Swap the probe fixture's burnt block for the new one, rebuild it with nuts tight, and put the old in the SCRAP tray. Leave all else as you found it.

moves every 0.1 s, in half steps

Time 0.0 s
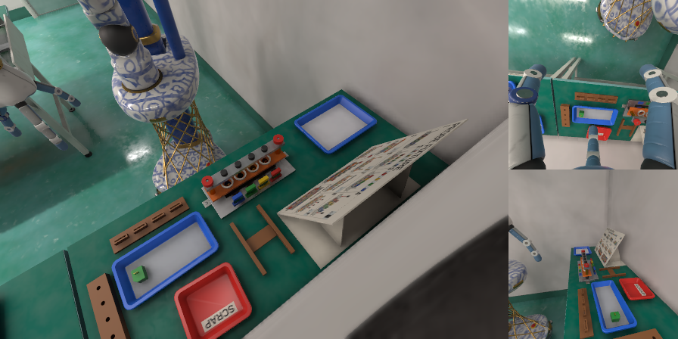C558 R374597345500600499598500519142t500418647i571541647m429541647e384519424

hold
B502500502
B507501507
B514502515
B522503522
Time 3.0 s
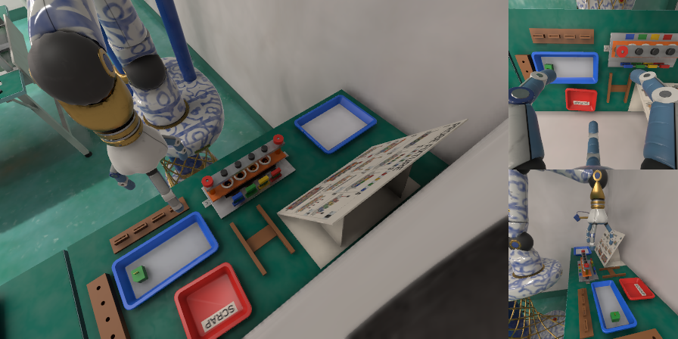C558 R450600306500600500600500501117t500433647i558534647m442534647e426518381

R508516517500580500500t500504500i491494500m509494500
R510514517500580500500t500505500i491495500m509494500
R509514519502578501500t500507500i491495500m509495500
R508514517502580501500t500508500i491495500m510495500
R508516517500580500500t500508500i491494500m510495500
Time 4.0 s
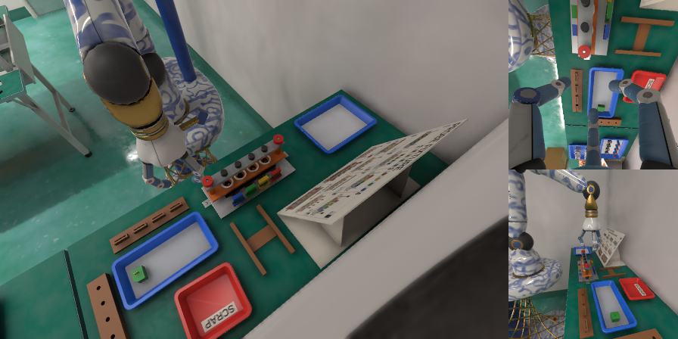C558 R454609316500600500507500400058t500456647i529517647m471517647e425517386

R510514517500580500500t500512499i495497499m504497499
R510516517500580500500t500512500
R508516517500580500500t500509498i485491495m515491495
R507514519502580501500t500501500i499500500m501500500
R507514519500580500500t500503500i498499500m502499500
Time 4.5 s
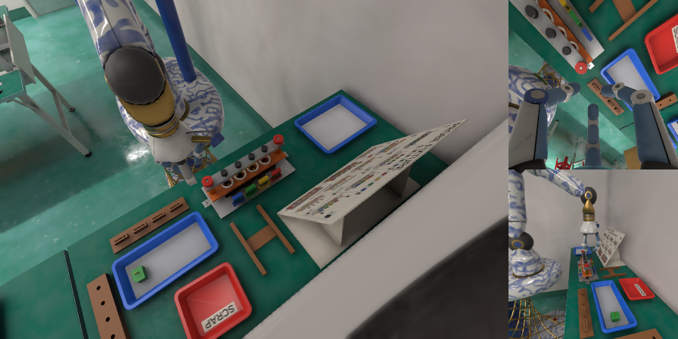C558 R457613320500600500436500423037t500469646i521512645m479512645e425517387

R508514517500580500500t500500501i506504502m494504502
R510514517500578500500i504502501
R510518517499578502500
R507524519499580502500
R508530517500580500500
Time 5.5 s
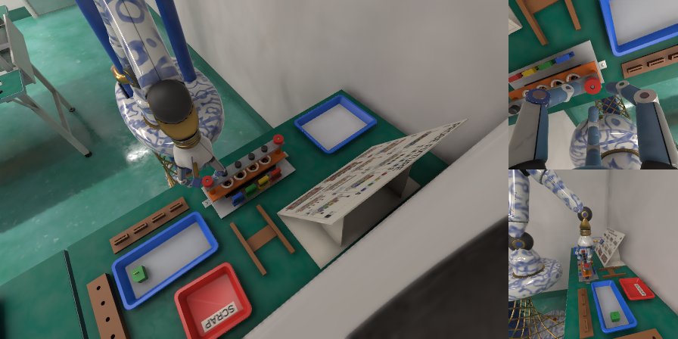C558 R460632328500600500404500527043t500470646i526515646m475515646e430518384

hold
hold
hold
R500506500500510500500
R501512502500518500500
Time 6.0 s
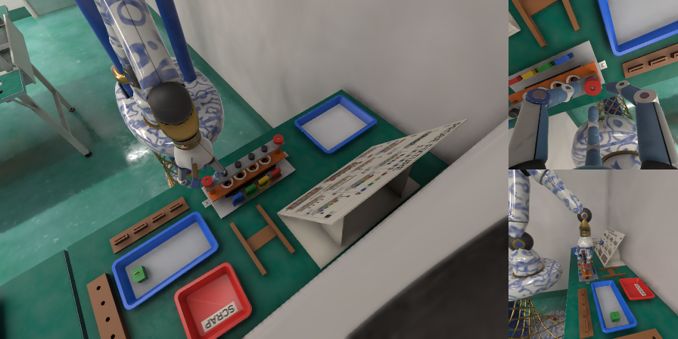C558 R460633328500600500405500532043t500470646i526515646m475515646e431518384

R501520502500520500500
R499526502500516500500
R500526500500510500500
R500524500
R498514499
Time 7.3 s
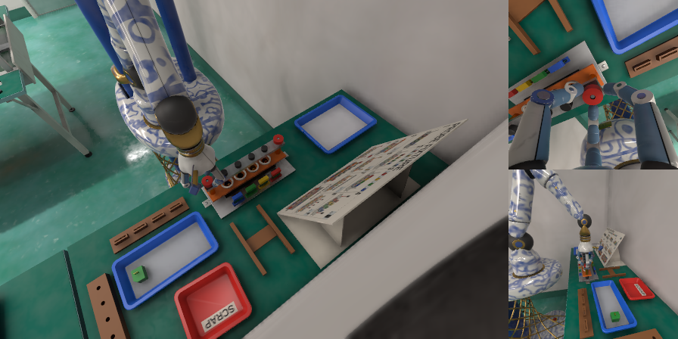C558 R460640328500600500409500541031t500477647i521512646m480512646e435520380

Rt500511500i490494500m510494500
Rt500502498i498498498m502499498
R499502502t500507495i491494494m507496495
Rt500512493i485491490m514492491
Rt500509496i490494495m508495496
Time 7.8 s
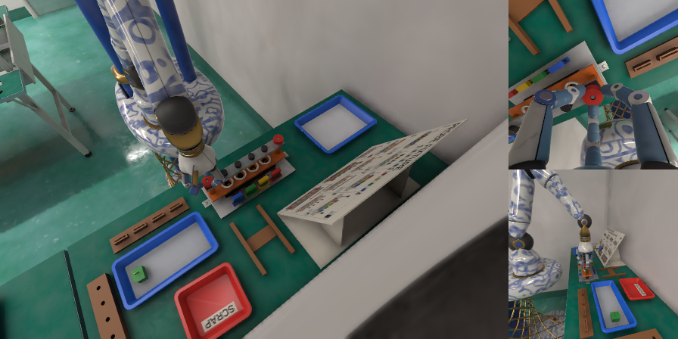C558 R460640328500600500409500541025t500479646i518511646m483510645e435520380

R500498500500476500500t500510496i489493494m509495495
R500498500500432500500t500511495i487492493m511494494
R499498502502402499500t500513494i486490492m513493493
R499496502502392499500t500511495i488491493m511494494
R499496502500392500500t500512495i486490492m512492494
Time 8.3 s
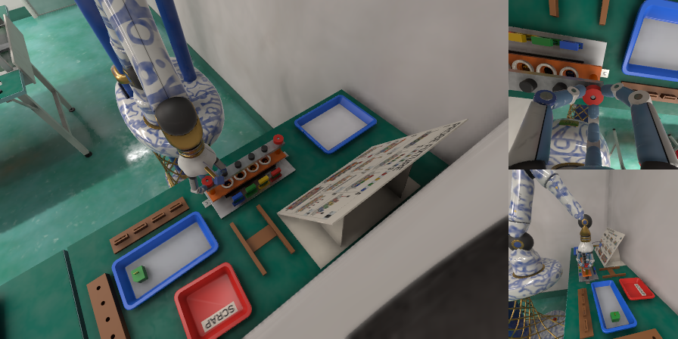C558 R460640328500600500405500468025t500479646i519511646m483510645e434520379

R499496502500392500500
R499496502501392498500i485490492
R499496502501392498500
R499496502501390498500
R501496502502390501500
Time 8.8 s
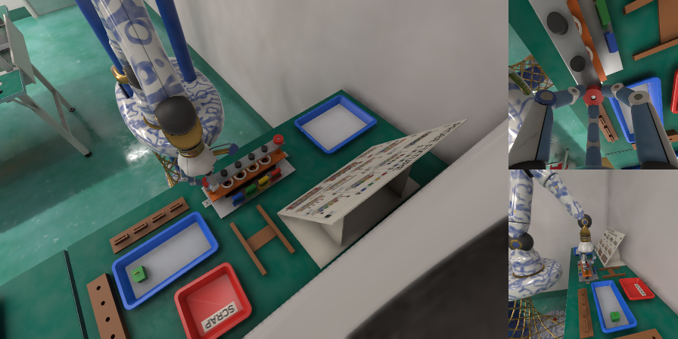C558 R460640328500600500478500402025t500480646i518512646m483510645e431520378

R499496502500392500500
R499496502501392498500
R499496502501392498500
R499496502502392501500i486488492m514492493
R499496502500392500500
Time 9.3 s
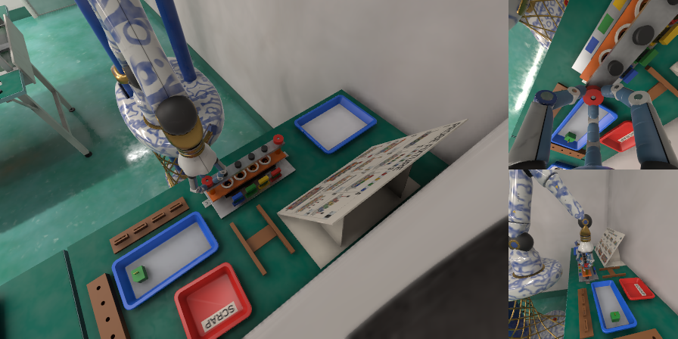C558 R461640328500600500572500430025t500480646i518511646m483510646e430520377

R499496502501392498500
R499496504501392498500
R499496502500392500500
R499496502500392500500
R499496502502392501500
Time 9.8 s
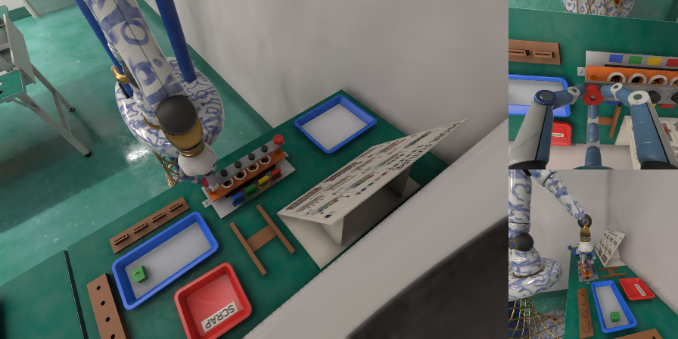C558 R461640328500600500597500525025t500479646i518511646m482510646e428520376

R499496502500392500500
R499496502500392500500
R498496501500390500500
R498496501501390498500
R499496502501392498500i488489492
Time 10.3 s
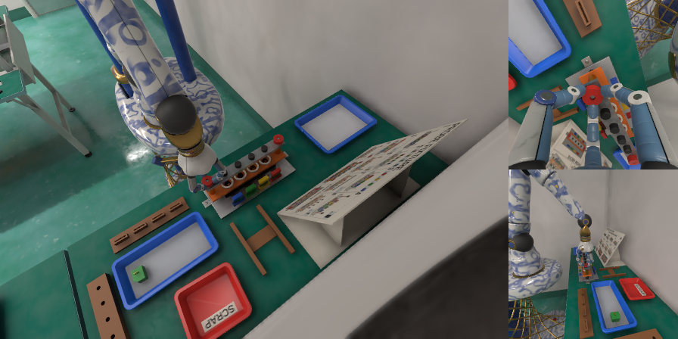C558 R460639328500600500529500596025t500479646i518510646m482510646e426520375

R499496502500392500500
R500496500500416500500
R500496500500458500500
hold
hold
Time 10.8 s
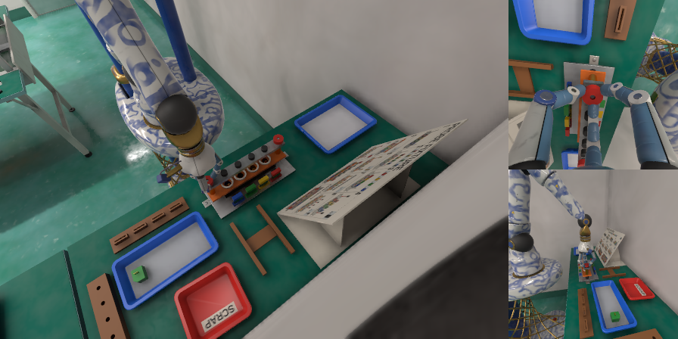C558 R461639328500600500481500598025t500478646i519510646m483510645e424520374

R500498500t500510496i489492494m509494495
R500500500500506500500t500503499i496497499m503498499
R500498500500528500500t500499500i501500500m499500500
R499498502500556500500t500499500i501501500m499500500
R498500501500584500500t500498500i501501500m498500500
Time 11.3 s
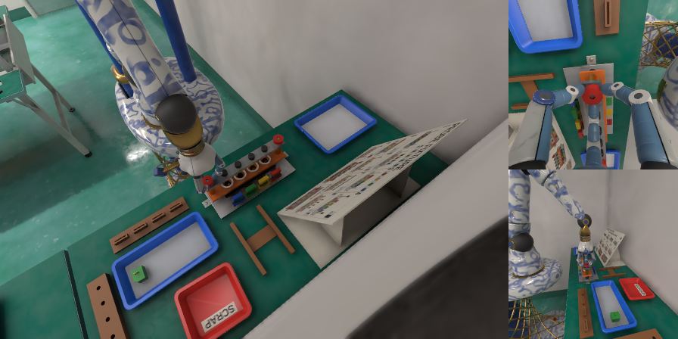C558 R460639328500600500511500599029t500476647i520510646m482511646e425520374

R498500499502602501500t500498500i502502500m498500500
R500500500501610502500t500497500i503502500m497501500
R500500500499612502500
R500500500499612502500m498501500
R500500500500612500500i501501500m498501500
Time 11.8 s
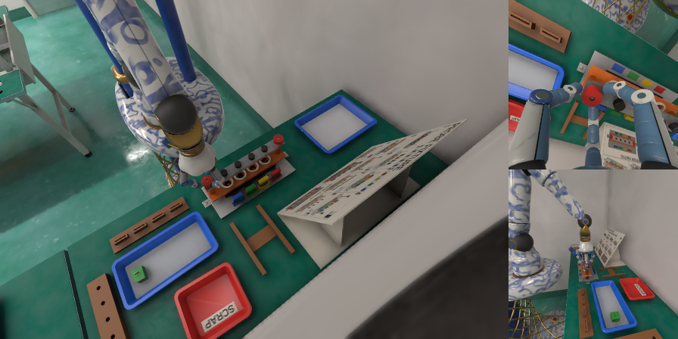C558 R460639328500600500591500541036t500473647i523512646m478513646e427520376

R501500498500612500500i501501500m498501500
R500500500500612500500
R500500500499612502500t500499500
R500500500499612502500m499500500
R500500500500612500500i501501500
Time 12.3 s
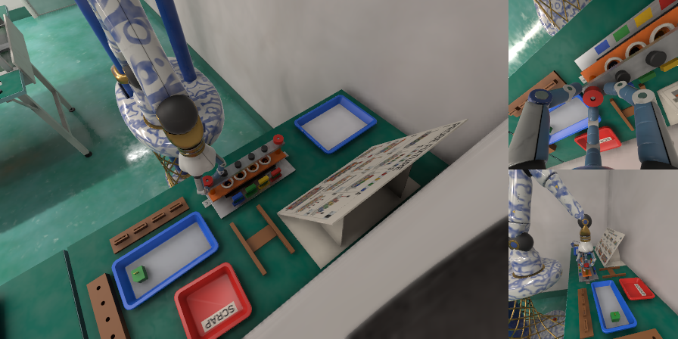C558 R461640328500600500581500441039t500472647i524513646m477514646e429520377

R500500500500612500500
R500498500500610500500
R500498500500612500500
R498500499500612500500
R498500499499612502500
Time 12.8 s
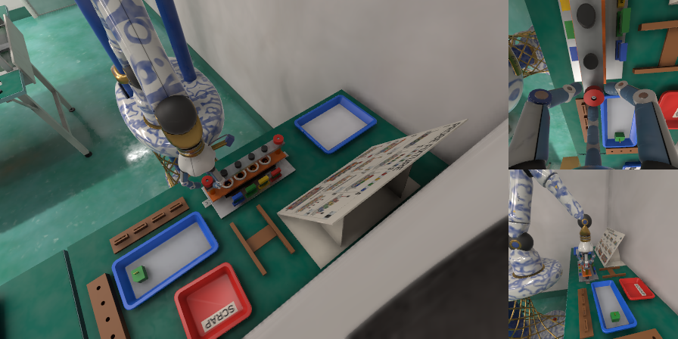C558 R460640328500600500488500401040t500472647i524514646m476513646e431520378

R500500500499612502500
R500500500500610500500
R500500500500612500500
R500500500499612502500
R500500500499612502500
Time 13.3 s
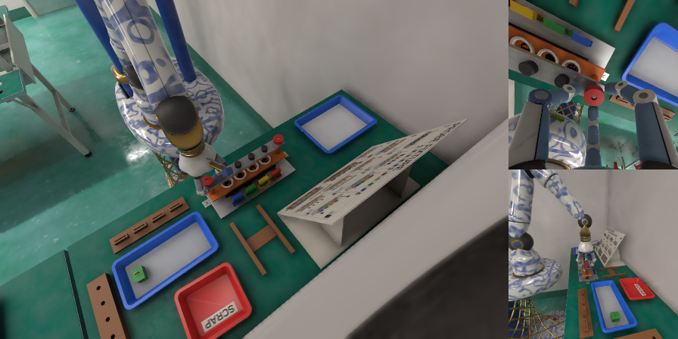C558 R461640328500600500408500461040t500472647i524514646m476513646e433520379

R500498500500612500500
R500498500500610500500
R500500500499604502500
R500500500499566502500
hold
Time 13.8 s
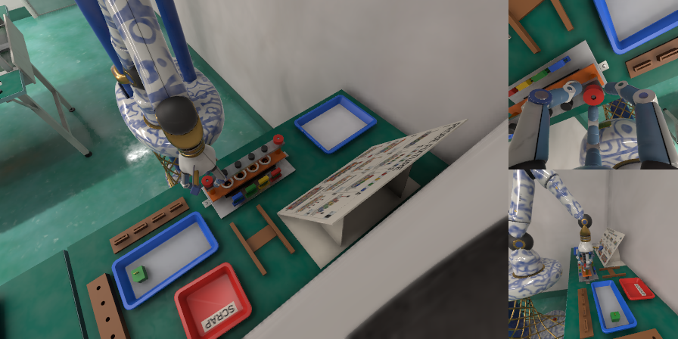C558 R461639328500600500409500541040t500472647i524514646m476513646e435520380

hold
hold
Rt500506500i496498500m504498500
Rt500512500i491495500m509495500
Rt500512500i490494500m510495500
Rt500501499i493496500m506496500
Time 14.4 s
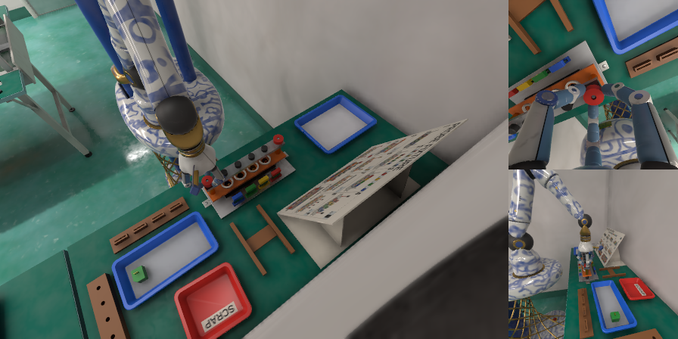C558 R461639328500600500408500540027t500479648i519511647m482510647e435520380

Rt500504497i497498498m503498498
Rt500509495i491495494m507496495
Rt500513494i488493492m511495493
Rt500512495
R500498500500476500500i489493494
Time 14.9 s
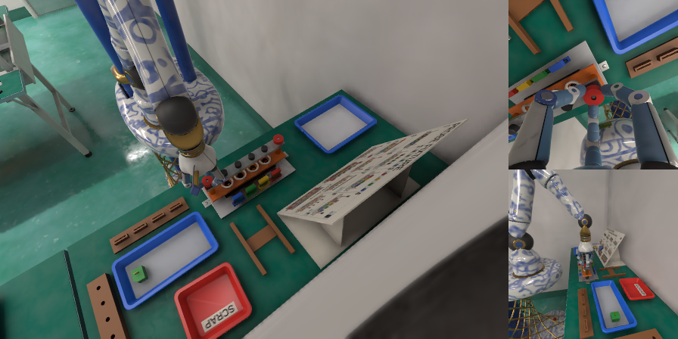C558 R461640328500600500408500540026t500479646i519511646m483510646e435520380

R498498499500434500500m510494495
R498498499501402498500
R498496499501392498500
R500496500501392498500
R500496500500392500500
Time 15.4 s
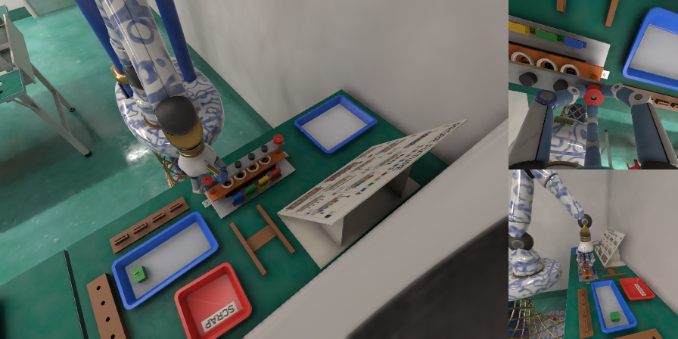C558 R461640328500600500409500458025t500479646i518512646m482509646e433520379

R500496500500392500500
R500496500501392498500t500510496i491490495m512496495
R498496499501392498500
R500496500501392498500
R500496500501392498500
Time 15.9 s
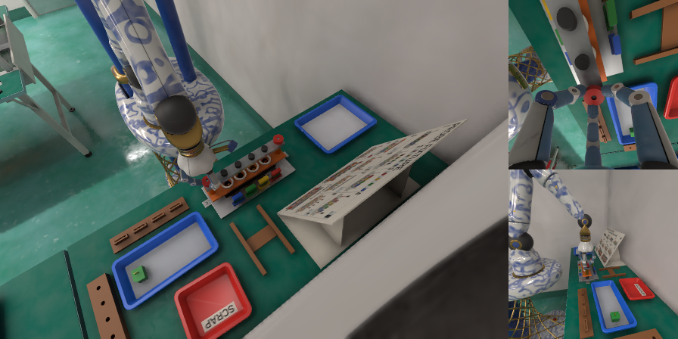C558 R460639328500600500488500401025t500480646i518511646m482510646e431520378

R500496500500392500500
R500496500500392500500
R502498501501392498500
R502498501501392498500
R500496500500392500500
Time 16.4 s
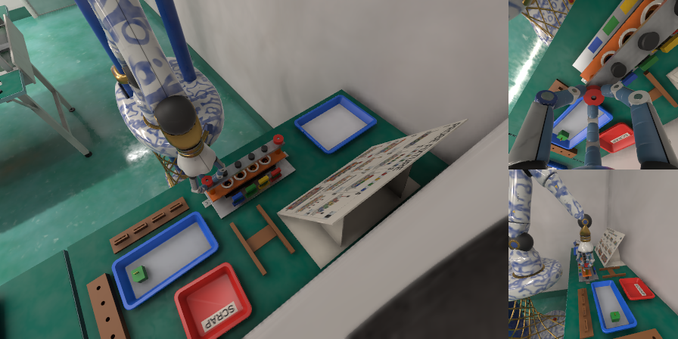C558 R460639328500600500578500438025t500479646i518511646m482509646e429520377

R502496501500392500500
R501498502500392500500
R499498502501392498500
R499496502502392501500
R499496502500392500500
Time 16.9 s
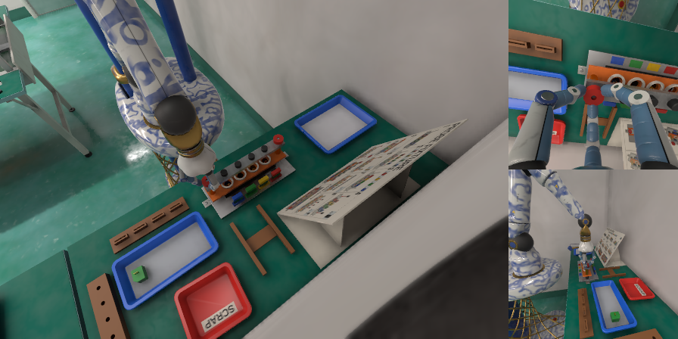C558 R460639327500600500594500535025t500479646i518511646m482509646e428520376

R499498502501392498500
R499496502500392500500
R499496502500392500500
R498498501500392500500
R498496501500392500500i491491494m512497494
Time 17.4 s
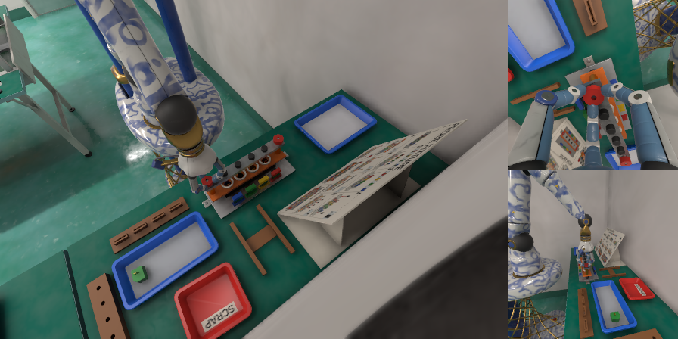C558 R461639328500600500519500598025t500479646i519511646m482509646e426520375

R498496501500416500500
R498498501500460500500
hold
hold
Rt500508497i493493496m509497496
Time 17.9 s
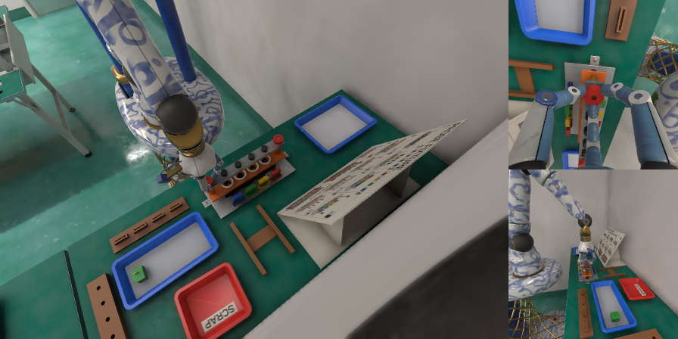C558 R461639328500600499481501598025t500479647i519510646m483510646e425520374

R496498501502506501500t500503499i497498499m503499499
R496498501502528501500t500499500i501500500m499500500
R498500501500558500500t500499500i501501500m499501500
R498500501500586500500t500498500i502501500m499501500
R500500500500602500500t500498500i502502500m499500500
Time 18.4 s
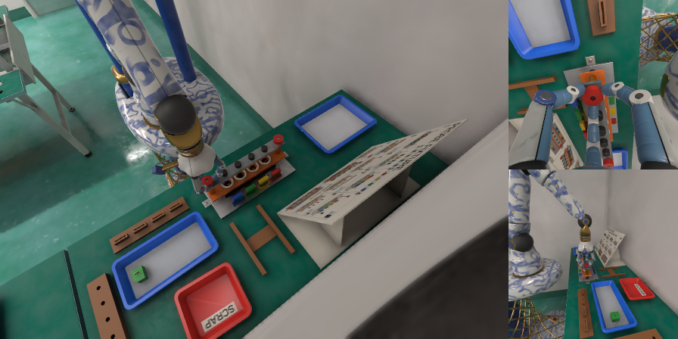C558 R460639328500600500520500598030t500477647i520511646m480512646e426520375

R500500500499610502500t500496500i503502500m497501500
R500500500501612502500i502501500m497500499
R500498500500612500500
R500500500500612500500t500498499i501501500m498501500
R500500500499610502500t500499500
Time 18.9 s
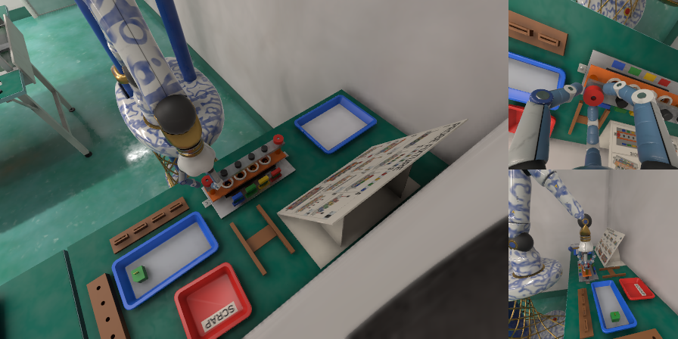C558 R460639328500600500595500531037t500473647i523512646m477513646e428520376

R500500500501610502500t500499500i501501501m499501501
R500500500500612500500
R500500500500614500500
R502498501500612500500
R500498500499610502500
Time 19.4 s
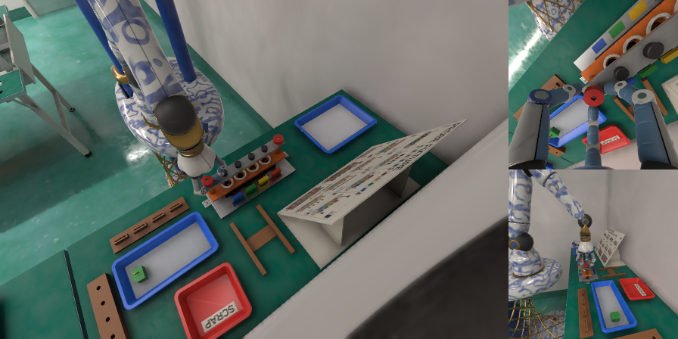C558 R460639328500600500574500433039t500472647i524514647m476514646e430520377

R500500500499612502500
R500500500500612500500
R500500500500612500500
R499500502500612500500
R499500502499612502500
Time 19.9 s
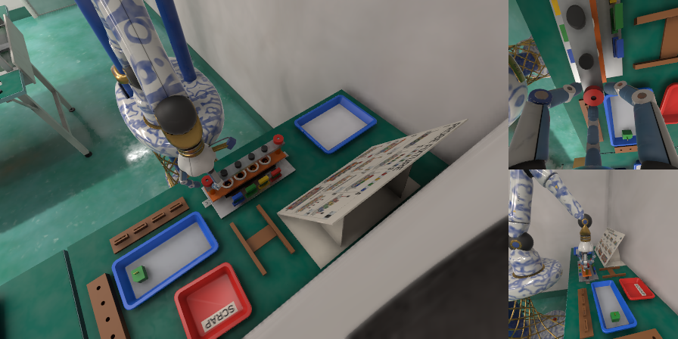C558 R460639328500600500478500402039t500472647i524514647m476514646e432520378

R500498500499612502500
R502500501500612500500
R500500500500610500500
R500500500499612502500
R500500500499612502500
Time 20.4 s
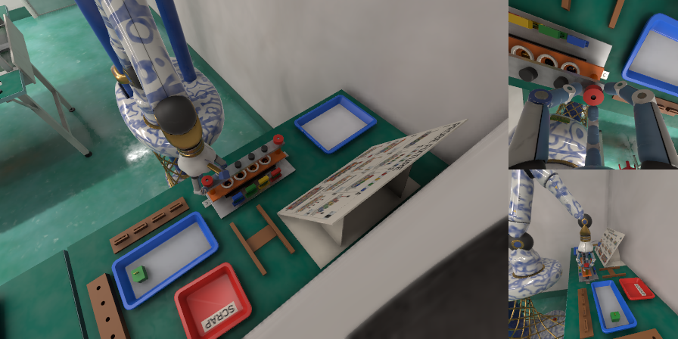C558 R460639328500600500404500471039t500472647i524514647m476514646e434520380

R500500500499612502500
R500498500499602502500
R500498500498564499500
R500500500498522499500
hold
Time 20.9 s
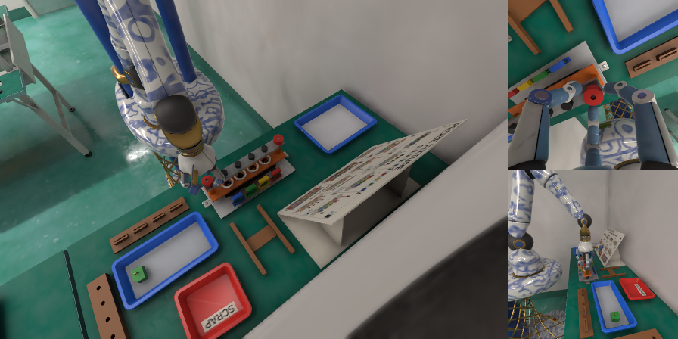C558 R460639328500600500409500541039t500472647i524514647m476514646e435520381

hold
Rt500503500i497499500m502499500
Rt500509500i492496500m507496500
Rt500512500i489494500m510494500
Rt500509500i493496500m508496500
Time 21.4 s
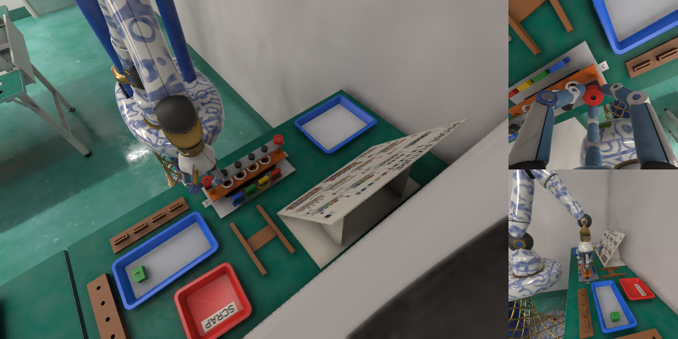C558 R461639328500600500409500540027t500479648i518511648m481511647e435520381

Rt500503498i496497497m503498498
Rt500506495i491494493m508496494
R500500500500494500500t500510494i487492491m512493492
R500498500500456500500i487492493
R500496500500414500500i488492494m511494495
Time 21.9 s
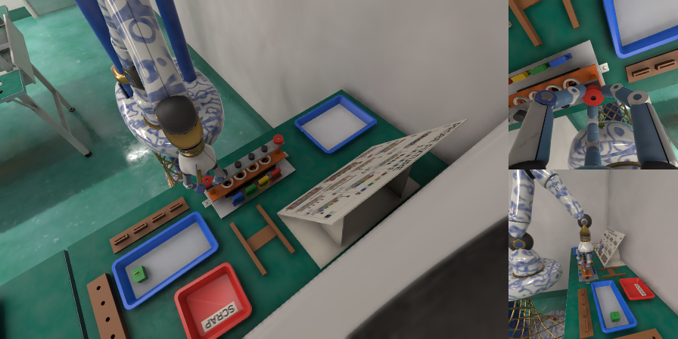C558 R460639328500600500402500518025t500479646i518511646m482509646e435520380

R500496500501394498500t500509496m511495495
R500496500501392498500
R500496500500392500500
R500496500500392500500
R500496500500392500500
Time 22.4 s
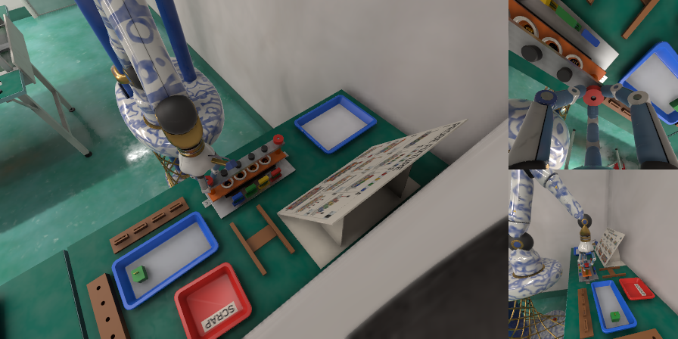C558 R460639328500600500433500426025t500479646i518511646m482510646e433520379

R500496500501392498500
R500496500502392499500
R500496500500392500500
R502496501500390500500
R502496501501392498500i489491494m512495494
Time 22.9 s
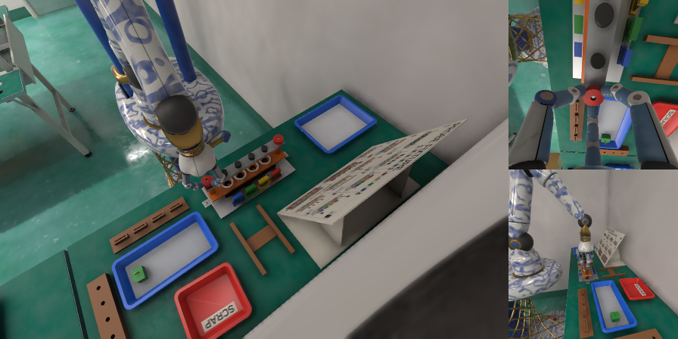C558 R460639328500600500529500404026t500479646i517511646m481510646e431520378

R500496500501392498500
R500494500500392500500
R500496500500392500500
R499496502501392498500
R499496502500392500500
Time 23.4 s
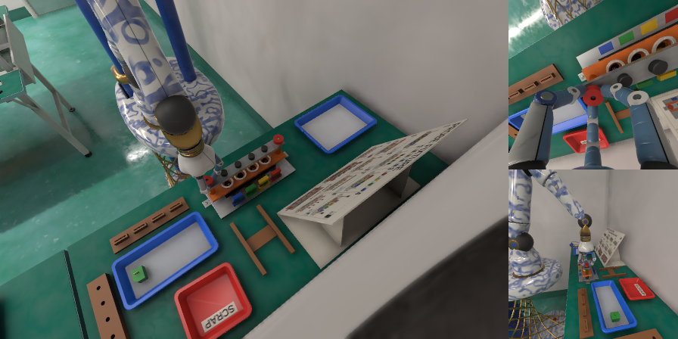C558 R460639328500600500597499474025t500479646i517511646m482510646e429520377

R500496500500392500500
R500496500502392501500i490490494m512496495
R500496500500390500500
R500496500501392498500
R499494502501392498500
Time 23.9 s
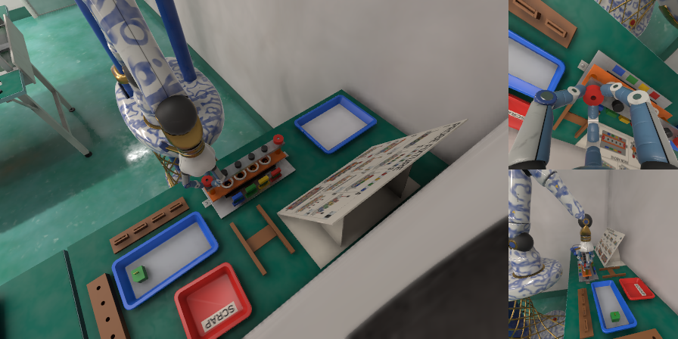C558 R461639328500600500572500569026t500479646i518510646m482510646e427520375

R500496500500392500500
R500496500500392500500
R498494499501392498500
R498496499501400498500
R498496499498436499500
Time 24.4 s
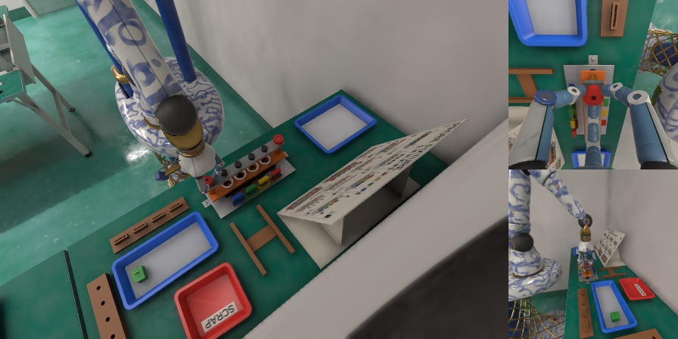C558 R461639328500600500486500599026t500479646i518510646m482510646e425520374

R498496499500476500500
hold
hold
Rt500507497i491493495m508496496
R498498499498506499500t500502499i497498499m503499499
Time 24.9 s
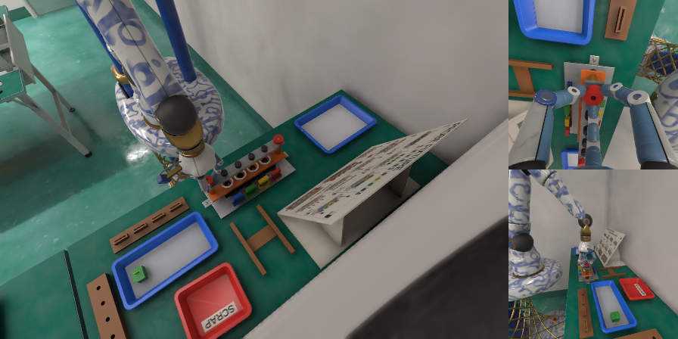C558 R461639328500600500481500598026t500479646i518510646m482511646e425520374

R498498499500530500500t500499500i501500500m499500500
R500498500500558500500i501500500m499501500
R500498500499584502500t500498500i502501500m499501500
R500498500499604502500t500498500m498501500
R500500500500612500500t500496500i503503500m497502500
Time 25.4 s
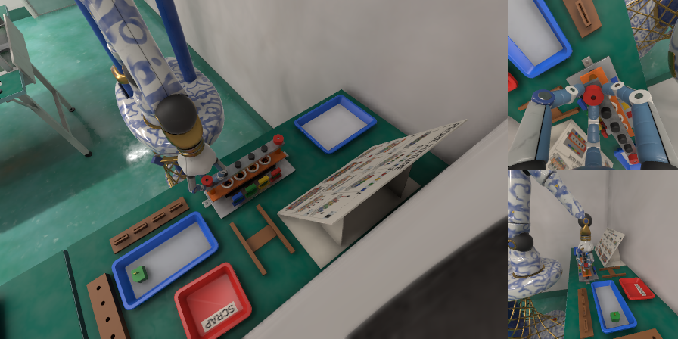C558 R461639328500600500549500587032t500476646i521511647m480512646e426520375

R500500500500612500500m497501500
R499500502499612502500i503502500
R500500500499612502500t500499500m498501500
R500500500500612500500t500499500
R498500499500612500500
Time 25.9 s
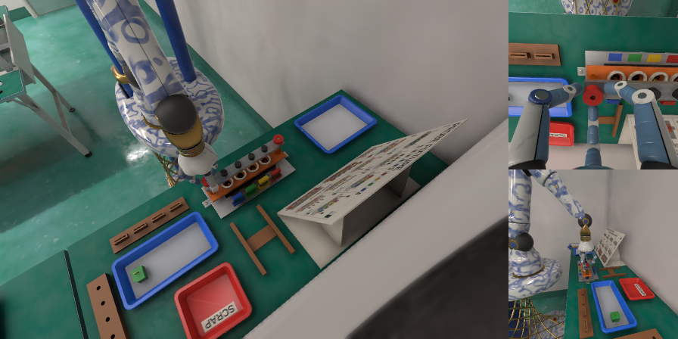C558 R461639328500600500600500500039t500473646i524514647m477514646e428520377

R498500499500610500500
R500500500502612501500
R499500502502612501500
R500498500499612502500
R500498500499612502500
